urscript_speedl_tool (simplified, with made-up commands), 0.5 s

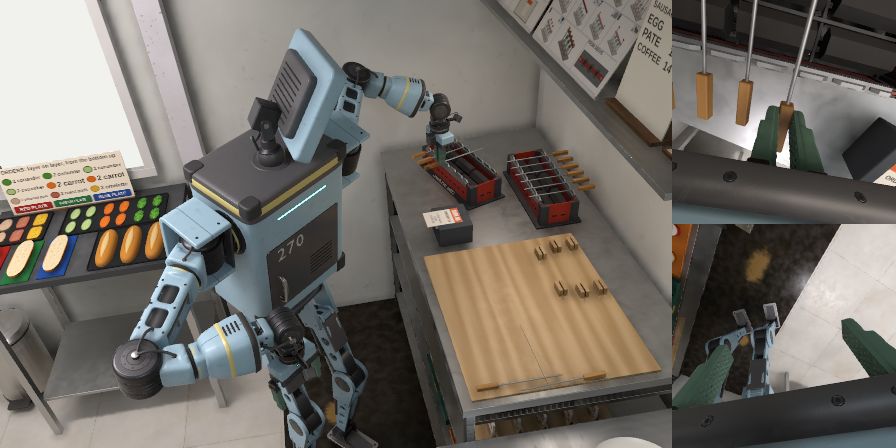R -232 1203 945, 0 100 0, -67 0 -74, 110. L 223 1203 1877, 0 100 0, 39 0 -92, 12. Base. Camera 1337, -7 61 79, 99 12 0

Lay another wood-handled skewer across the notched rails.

right: speedl(in_tool([0.000, 0.000, 0.000, 0.00, 0.00, 0.00]), a=5)
right: rq_move(0)
left: speedl(in_tool([0.000, -0.005, 0.024, 0.00, 0.00, 0.00]), a=5)
left: rq_move(255)
set_base([0.000, 0.000, 0.000])
